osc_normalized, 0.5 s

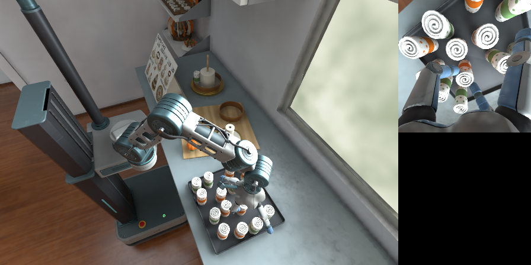R 422 -457 916, 0 0 -100, 96 27 0, 40, tips 0 -30 158, 124 0 138, 0 30 158, -124 0 138. Base. Camera 178 -647 1683, 21 59 -78, 93 -36 -2

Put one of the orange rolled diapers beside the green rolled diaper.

[0.000, -0.001, 0.419, 0.000, 0.000, 0.000, 0.70, 0.000, 0.010, 0.003, -0.027, 0.000, 0.018, 0.000, -0.011, -0.005, 0.036, 0.000, 0.029, 0.000, 0.000, 0.000]
